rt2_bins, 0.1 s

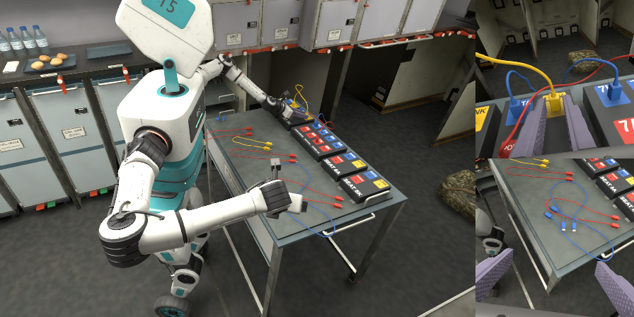R 429 -228 1068, 6 62 -78, 99 -10 0, 128. L 578 622 874, 80 41 -44, 46 -89 0, 26. Base. Camera 387 -817 1728, -10 76 -64, 99 14 1

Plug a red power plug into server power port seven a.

0 128 128 128 128 128 128 0 120 124 137 127 127 129 204 128 128 128
